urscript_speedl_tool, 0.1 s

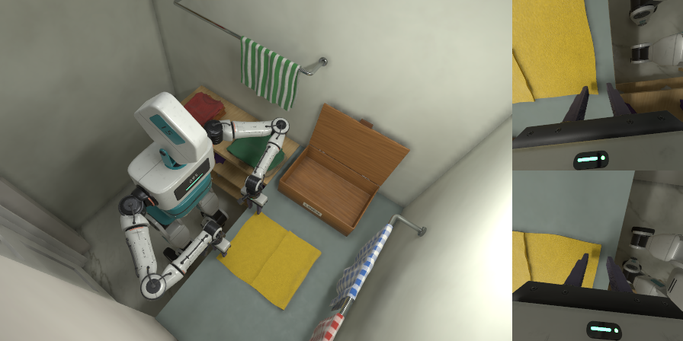R -104 1458 415, 7 100 -5, -80 9 60, 44. L 61 1458 636, 7 100 -5, -80 9 60, 44. Base. Camera 2303, 4 86 51, 100 -5 0

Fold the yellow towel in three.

speedl(in_tool([0.006, 0.010, 0.034, 0.06, 0.01, 0.00]), a=5) # right
rq_move(167) # right
speedl(in_tool([0.002, -0.004, 0.042, 0.00, 0.00, 0.00]), a=5) # left
rq_move(168) # left
set_base([0.000, 0.000, 0.00])
